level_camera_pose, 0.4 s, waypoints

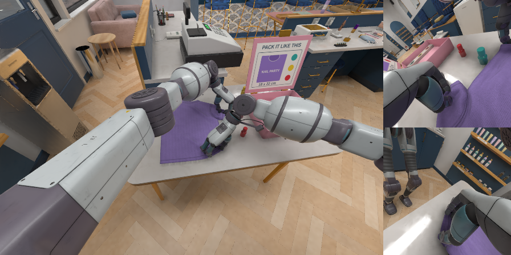R 115 600 363, 0 100 0, -89 0 -45, 50, tips 21 23 153, 30 93 154, 6 93 155. L 182 602 630, -1 100 1, -95 -1 31, 12, tips 22 -44 151, 30 -75 153, 6 -79 153. Base. Head -5 50. Camera 622, 0 77 64, 100 0 0
R529650341500600500411500455050t500500500i500500500m500500500 L545651408499600501405499531012t500500500i500500500m500500500 B500500500 E500500

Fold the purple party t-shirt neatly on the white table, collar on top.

R529651341500600500411500455051t501500500i501501501m501501500 L546650408499600501405499531006t500496500i500503500m500502500
